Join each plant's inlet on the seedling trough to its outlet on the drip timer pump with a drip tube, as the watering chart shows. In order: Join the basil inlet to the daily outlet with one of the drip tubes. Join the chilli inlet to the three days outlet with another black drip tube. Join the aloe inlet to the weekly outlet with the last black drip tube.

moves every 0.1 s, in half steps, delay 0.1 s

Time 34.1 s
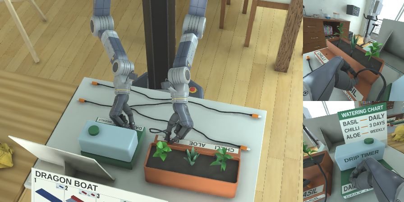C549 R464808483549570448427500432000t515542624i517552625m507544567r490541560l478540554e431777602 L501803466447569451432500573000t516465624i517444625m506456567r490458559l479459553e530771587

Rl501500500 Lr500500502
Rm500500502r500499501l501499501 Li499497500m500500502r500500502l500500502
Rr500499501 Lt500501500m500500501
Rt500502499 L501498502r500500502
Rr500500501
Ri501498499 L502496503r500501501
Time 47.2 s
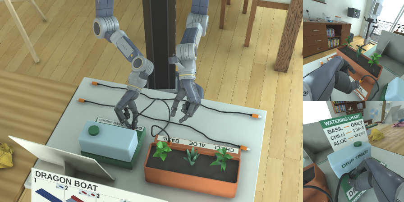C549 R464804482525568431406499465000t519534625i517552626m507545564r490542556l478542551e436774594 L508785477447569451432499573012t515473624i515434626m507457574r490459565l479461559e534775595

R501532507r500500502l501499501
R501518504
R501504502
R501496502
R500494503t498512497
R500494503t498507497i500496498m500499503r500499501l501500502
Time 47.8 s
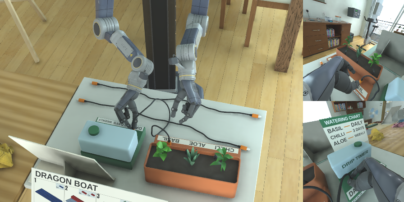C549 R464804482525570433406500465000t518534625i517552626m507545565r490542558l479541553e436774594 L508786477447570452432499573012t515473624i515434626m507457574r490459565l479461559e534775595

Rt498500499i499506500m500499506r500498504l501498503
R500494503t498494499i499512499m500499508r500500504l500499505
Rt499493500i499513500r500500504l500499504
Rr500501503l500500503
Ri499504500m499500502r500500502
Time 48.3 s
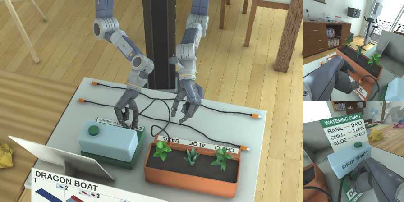C549 R464803483525570433406500465008t515530624i516562625m507543573r490541563l479539557e437774594 L508785477447570452432499573012t515473624i515434626m507457574r490459565l479461559e534775595

Rl500500502
Rr500499501l500500501
hold
R501498504r500499501
R498496507
R497492510
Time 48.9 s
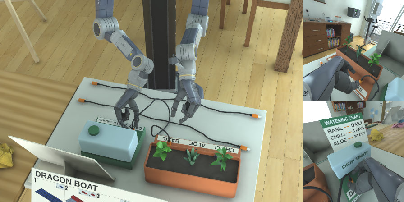C549 R464803483525570433406500465013t515527625i515566625m506544575r490541566l479539559e436774594 L508785477447570452432499573012t515473624i515434626m507457574r490459565l479461559e534775595

R495486517 L501500502
R492480522 L503500500499502498500
R488472524502500503500 L509502498499504493500
R486466524505498506500 L518504496500508484500
R483468524509494511500 L528508491502514476500
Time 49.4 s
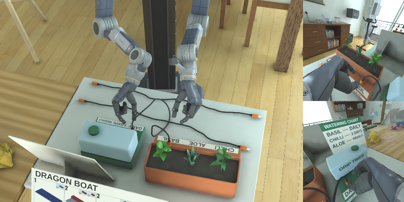C549 R461797488524571434406499465013t515527625i515566625m506544575r490540566l479539559e436775597 L509786476449572453434502575012t515473624i515434626m507457574r490459565l479461559e534775595

R476472524514490515500 L537510486503518468500
R468486525520486522500 L543510484503520462500
R464500528524484527500 L543512487503522462500
R463508531527484527500 L541512488503522462500
R462512532528484529500 L541512488502520460500
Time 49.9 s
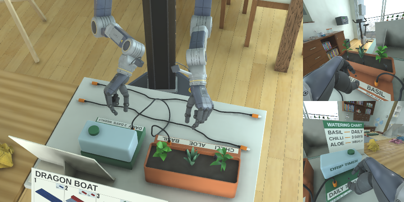C549 R453794495516585450412489453013t515527625i515566625m506544575r490540566l479539559e433776600 L520790473467587463452518586012t515473624i515434626m507457574r490459565l479461559e538774590

R462512532527482532500 L541512491502520460500
R462512532526482530500e482500504 L539512492502520463500
R462510532526482530500e484500502 L541512494503518462500
R460508534528482529500 L543514494504518459500
R463508537529482531500 L542516495504520459500
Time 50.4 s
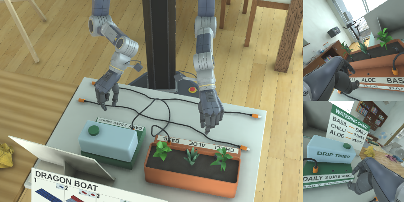C549 R442798505496597475426480435013t515527625i515566625m506544575r490540566l479539559e430777602 L533794470495595469478529593012t515473624i515434626m507457574r490459565l479461559e542772586

R463508537527482532500 L543516497504520459500
R463510537527482532500 L544516498502520458500
R461512538529482533500 L544518498501520459500
R461512538526482533500 L543518500502520460500
R464512538526482533500 L541516501503520462500
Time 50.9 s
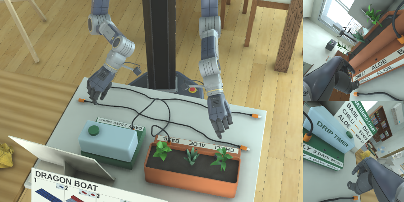C549 R430801515469595499445481419013t515527625i515566625m506544575r490540566l479539559e428778606 L546799469526592470508529595012t515473624i515434626m507457574r490459565l479461559e546772586

R464510538527484532500 L542514502505520461500
R464510538527484532500 L544514504505520461500
R464512538526482530500 L542516505503520462500
R466518537525482529500 L541522506503520465500
R469524532523486526500 L535528506504518469500
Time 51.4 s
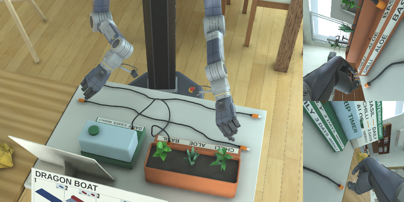C549 R419804526442580514464490407013t515527625i515566625m506544575r490540566l479539559e429780614 L559803469552578465536517592012t515473624i515434626m507457574r490459565l479461559e551772587

R475526527516490520500 L529530505503514475500
R484524518510492513500 L518526504502508483500
R492518509506496508500 L510518503501504492500
R497510505 L504508502
hold
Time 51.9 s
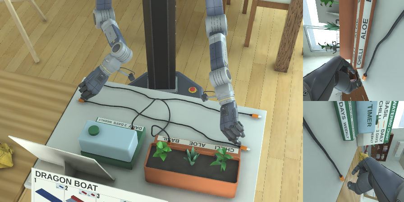C549 R414809531430569518473497404013t515527625i515566625m506544575r490540566l479539559e432781621 L565810469561569462546508588012t515473624i515434626m507457574r490459565l479461559e554773589

hold
hold
R500504503 L500504503
R500510500 L500508503
R500518500 L498516504
R498522501 L497522502
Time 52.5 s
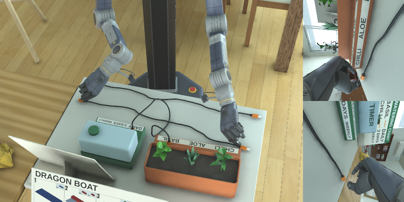C549 R414811531430569518472497404013t515527625i515566625m506544575r490540566l479539559e432781622 L565812469561569462546508588012t515473624i515434626m507457574r490459565l479461559e553773589

R500526503499498498500 L498526501498498501500
R500526503 L501524502
R500524503 L500522503
R498520501 L498518504
R500514500 L498512501
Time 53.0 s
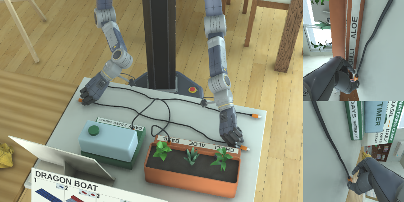C549 R414818531430569517473497404013t515527625i515566625m506544575r490540566l479539559e432781623 L565819469561569462545509589012t515473624i515434626m507457574r490459565l479461559e552773588

R500508500500500500500 L501508502
hold
Rt501501500 Lt502500500
Lt503500500
Rt501506500i500495500 Lt503495500i501506500
Lt502496500
Rt501506500i500495500 Lt502495500i501506500
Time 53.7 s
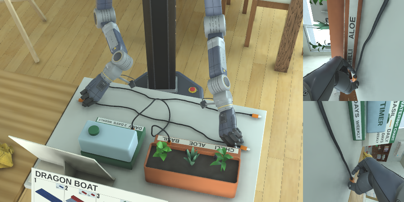C549 R414820531430569517473497404012t513528625i515565625m506543575r490540566l479539559e432781622 L565820469561569462545509589012t513472624i515435626m507457574r490459565l479461559e552773588

Rt502506500i501495500 Lt502495500i500506500
Rt502506500i501495500 Li500506500
Rt502506500i501494500 Lt503495500i501506500
Rt501506500i501494500 Lt503495500i501506499
Rt501506499i501493499 Lt503495500i501506499
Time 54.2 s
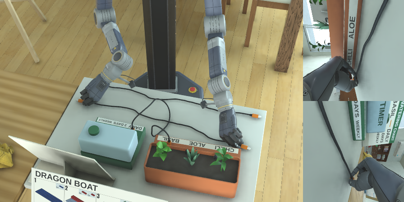C549 R414820531430569517473497404000t514536625i516559626m506543575r490540566l479539559e432781622 L565820469561569462545509589002t513467624i516444626m506457574r490459565l479461559e552773588

Rt501504498i501494498m500500499 Lt502498500i500503499
Rt501508497i501490496m500500497r500500498l500500498 Lt503494498i501507498m500500499r500500499l500500499
Rt502509497i502489496r500500497l501500497 Lt503490497i502510497m500500497r500500497l500500497
Rt502510497m501500497 Ll501500497
Rm501500497r500500497l501501497 Li502511496m500500497r500500497
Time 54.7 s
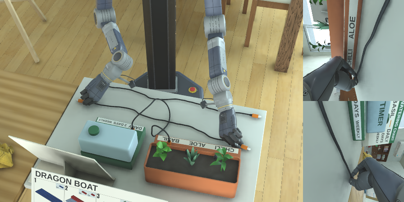C549 R414820531430569517473496404000t514538625i516557626m506544572r490540564l479539558e432781622 L565820469561569462545509589000t513465624i516446626m506457573r490459564l479461558e552773588

Rm500500497r500500497 Lt502490497m500500497r500500497l501499498
Rm500500497l500500498 Lm500500497l500500498
Rm500500497r500500497l500500498 Lm500500497r500500497l500500498
Lm500500497l500500498
R500500503m500500497r500501497l500501498 L501500504m500500497r500499497l500499498
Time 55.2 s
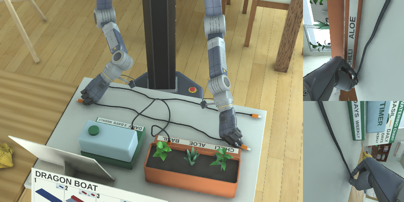C549 R414820531430569517473496404000t515538624i516557626m507544567r491540559l479540554e432781622 L565820469561569461546509589000t513465624i517447626m507456568r491460560l479461554e552773588

R500496503 L501496504
R501484502m500500497l500501498 L498486504m500500497r499499498l500499498
R506468501t501507498i501493498m500501498r499501499l500501499 L495468504t502493498i501508497m500499498r499499499l500499499
R513452495498502497500t500505498i500494498m500501500r499501500l500500501 L495452509498500504500t502495499i501506498m500499500r499499500l500499500
R521440491495504494500m500500502r499501502 L493440513497500512500m500500502r500500502l500500502
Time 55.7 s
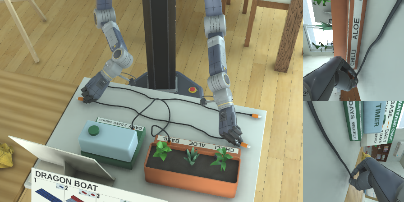C549 R415815531430570517473497404000t515538625i516557626m507544564r490541557l478541552e432781622 L564815470561570462545509589000t513465624i517447626m507456564r490458557l478459552e552773589

R532436485490506487500m500499503r500500503l501499502e478492459 L493436521494500522500m500500503r500500503
R541438478485508481500 L497438525492498532500i500506498m500500503l501501502
R547448473483510478500 L498448530492496539500
R555460473480512475500 L498458530492492545500t502493498i501507498
R556466471479514473500 L497464528494488545500t502492498i502508498
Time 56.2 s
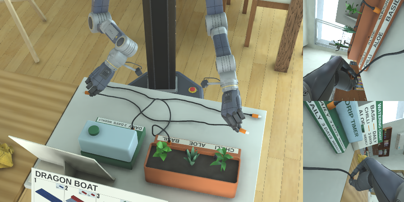C549 R426800525443581512465490407000t514537624i516556626m507544567r490542560l479540554e428779612 L562800476541581458539526588000t514466625i516447626m507456567r490458560l479460554e555776596

R553470471479514470500 L496466524496484544500t502493498i501507498m500500499r500500499
R552472472479512470500 L494466518499480541500t501494499
R549472475479512473500 L491466512502476539500m500501500r500501500
R546472477479512473500 L489464506503472536500t502492498m500500501r500500501
R543470477479512473500 L487464500504468535500t502490498i501506498m500500501
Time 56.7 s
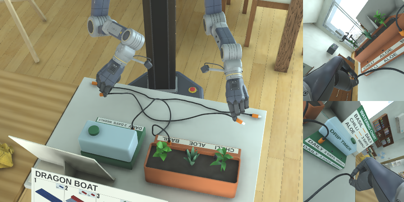C549 R441793516467595500450483415000t514537624i516556626m507544567r490542560l479540554e429776601 L559792481513591461508538592000t514467625i517449625m507456567r490459560l479460554e553777599

R540470476480512475500 L485470497505466532500
R537472479480512475500 L485474494503466530500
R535474480480512475500 L484482490501466530500
R532474480479512473500 L486486485496464531500e491492479
R531478481479512473500 L485492484493464531500
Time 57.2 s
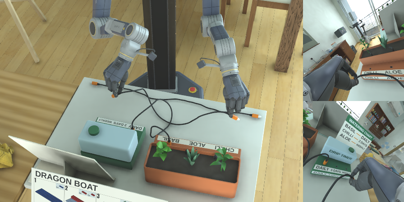C549 R453785509490598484436481425000t514537624i516556626m507544567r490542560l479540554e432774595 L555785478496594465468532589000t514467625i517449625m507456568r490459560l479460554e549775593

R526478482479512473500 L485496481492466529500
R526478482479512473500 L488500479491468530500
R523478484479512473500 L493502478489470534500
R523480484479512473500 L494504477488472537500
R520482484478512472500 L497506474488474537500
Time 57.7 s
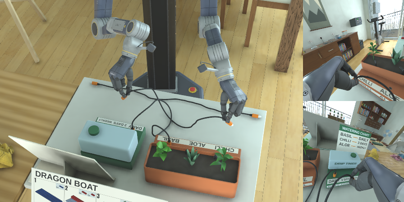C549 R461780502512593464424486437000t513537624i516556626m507544567r490542560l479540554e435774594 L551785472481587454434523571000t514467626i517449625m507456568r490459560l479460554e546774589

R518482484478512472500 L500512467488476537500
R518480484477514470500 L498520458490480536500
R518482484478514472500 L497530454492484532500
R515484486479512473500 L494538454493488526500
R510486490483510478500e497500502 L494536459494492518500t502488497i501507497
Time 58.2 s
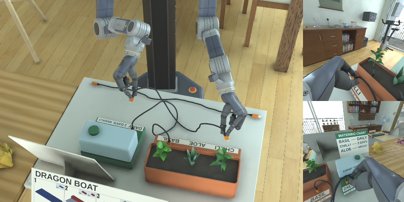C549 R467774496529577444414496449000t513537624i516556626m507544567r490542560l479540554e436775596 L550791460464573442417504556000t514467626i517449625m507456568r490459560l479460554e543771583

R508490494489506486500 L493528472496496508500t502487497i501508497m500500499r500500499
R503494498494504492500 L496516485498498504500t502486497i501509497l500500499
Lt502486497m500500498r500499498l500499499
Lt502488497i501506498m500500499r500500499
L500498503t503488497m500500501
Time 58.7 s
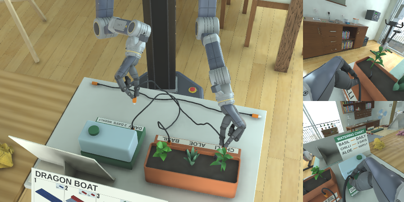C549 R469772495534569437412501453000t513537624i516556626m507544567r490542560l479540554e436775597 L549796454461569439415499553000t513467626i517450625m507456566r490458559l479459553e542767579

Lr500500501l500501501
hold
hold
hold
hold
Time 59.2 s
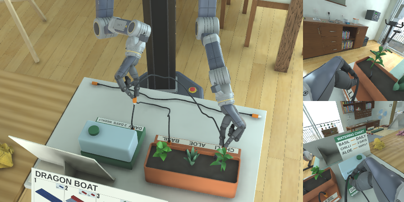C549 R469772495534570437412500453000t513537624i516556626m507544567r490542560l479540554e436775597 L549796454461569439415499553000t513467626i517449625m507456568r490458560l478460554e542767579

hold
hold
hold
hold
hold
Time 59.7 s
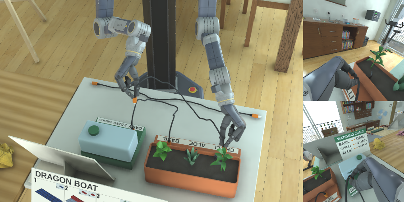C549 R469772495534570437412500453000t513537624i516556626m507544567r490542560l479540554e436775597 L549796454461569439415499553000t513467626i517449625m507456568r490458560l478460554e542767579

hold
hold
hold
hold
hold
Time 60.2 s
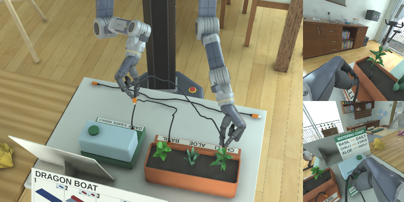C549 R469772495534570437412500453000t513537624i516556626m507544567r490542560l479540554e436775597 L549796454461569439415499553000t513467626i517449625m507456568r490458560l478460554e542767579

hold
hold
L498498504
L498500507
L496504508
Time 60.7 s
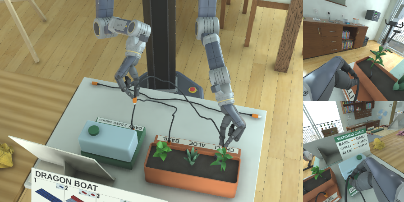C549 R469772495534570437412500453000t513537624i516556626m507544567r490542560l479540554e436775597 L549796454461569439415499553000t513467626i517449625m507456568r490458560l478460554e542767579

L496506511
L497506510
L498506507
L498508504
L500510503
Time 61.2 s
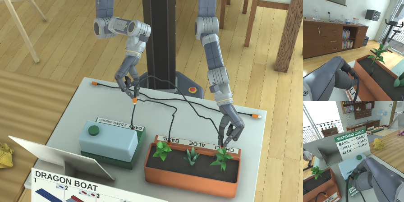C549 R469772495534570437412500453000t513537624i516556626m507544567r490542560l479540554e436775597 L548798456461569439415499553000t513467626i517449625m507456568r490458560l478460554e542768580

L500510503
L500508503
L500506500
L503502498
L506500495
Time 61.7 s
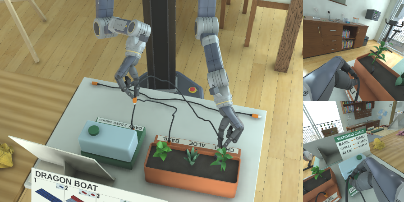C549 R469772495534570437412500453000t513537624i516556626m507544567r490542560l479540554e436775597 L548801456461569439415499553000t513467626i517450625m507456568r490458560l478460554e542768580

L508500491502498499500
L508500491t502487497i501508497
L509502493i502509497
L505506496t502485496i502510496m500500499r500500499l501499499
L501510502t501484495i502511496m500500498r500500498
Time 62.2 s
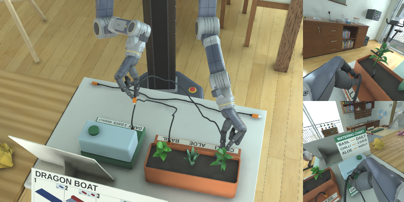C549 R469772495534570437412500453000t513537624i516556626m507544567r490542560l479540554e436775597 L550801453462569439415500553000t515467626i517450625m507456568r490458560l478460554e543767578

Lt501483495i502512495m500500497l500499498
Lm500500497r499499498
L500508503m500499498l500499498
Lm500499498r500499498
hold
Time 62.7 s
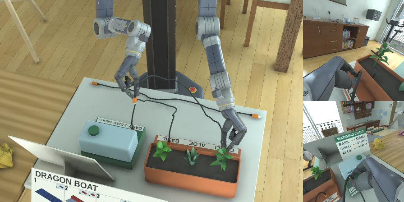C549 R469772495534570437412500453000t513537624i516556626m507544567r490542560l479540554e436775597 L550801453462569439415500553000t517465626i519448626m507455564r490457557l478458552e543766578

hold
hold
L497506505
L496506508
L496510508
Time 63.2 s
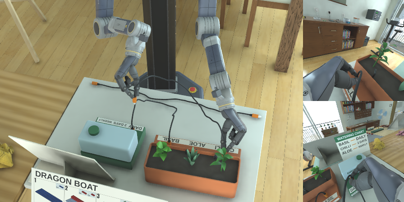C549 R469772495534570437412500453000t513537624i516556626m507544567r490542560l479540554e436775597 L550801454462569439415500553000t517465626i519448626m507455563r490457556l478458551e543766578

L497514505
L498518504
L499520506
hold
L501516504
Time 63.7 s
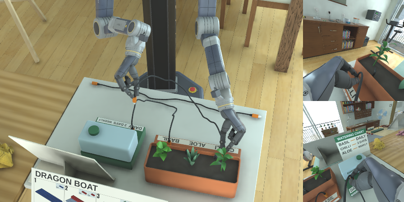C549 R469772495534570437412500453000t513537624i516556626m507544567r490542560l479540554e436775597 L550802454462569438415500553000t518465626i519448626m507455563r490457556l478458551e542767578

hold
Lt498487496i500512495
L499516506t498486496i500513495m500500501r500500501
hold
Lt498487496m500501502l500501501
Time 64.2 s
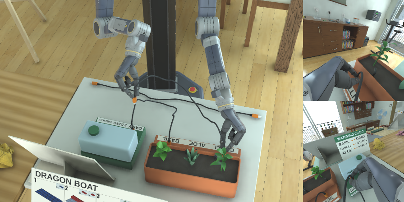C549 R469772495534570437412500453000t513537624i516556626m507544567r490542560l479540554e436775597 L550802454462569438415500553000t518465626i518448626m507455563r490457557l478458551e542767578

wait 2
L501518507
L501522507m500500501r500501501l501500501
L501528507
L499534508
L500540510
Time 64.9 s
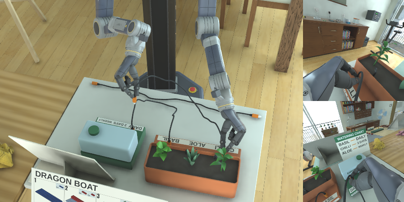C549 R469772495534569437412500453000t513537624i516556626m507544567r490542560l479540554e436775596 L550803454462568438415500553000t519465626i518448626m507456565r490458558l479459553e543767578

L500544510
L497544510
hold
hold
hold
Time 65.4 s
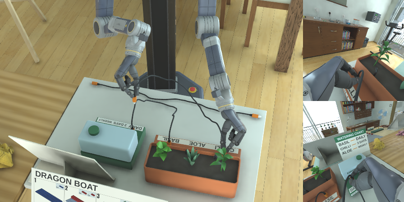C549 R469772495534569437412500453000t513537624i516556626m507544567r490542560l479540554e436775596 L550803454462567436415501553000t521464626i518448626m507456566r490458558l479459553e543767579

L497542510
L498532507
L498514504
L500504503
L500502503
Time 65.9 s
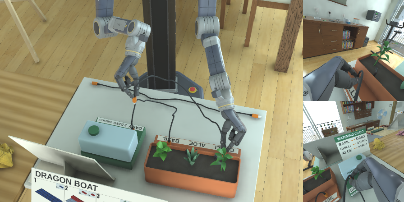C549 R469772495534570437412500453000t513537624i516556626m507544567r490542560l479540554e436775596 L550803454462569438415500553000t520465626i518448626m507456566r490458558l479459553e543767578

L500500503t496489497i500509497m500500501r500500501l500500501
L498500504t496496498i499500499m500500504r500501503
Lt496505499i498489500m500501507r500503504l501502506
Lt497507499i498484500m500500507r500501506l500502505
L494498499t497508499i498485498l500501504
